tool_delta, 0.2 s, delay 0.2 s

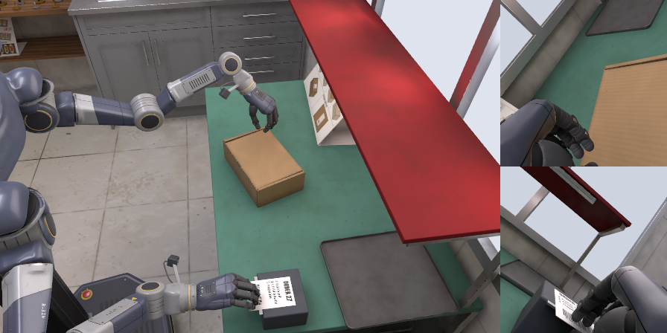R -13 902 442, 74 67 9, 66 -74 8, 9, tips 15 33 125, 21 55 126, 4 58 126, -13 58 122, -27 59 110. L 28 839 1001, 0 100 0, -92 0 40, 12, tips 15 -33 124, 21 -61 125, 4 -60 125, -13 -61 122, -28 -63 109. Base. Camera 982, -1 72 70, 100 1 0

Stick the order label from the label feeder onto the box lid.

R499501500500500500491t501506499i500493498m500496499r500490500l500490499 L500500500500500500499t500500500i500501500m500500500r500501499l500500500 B500500500
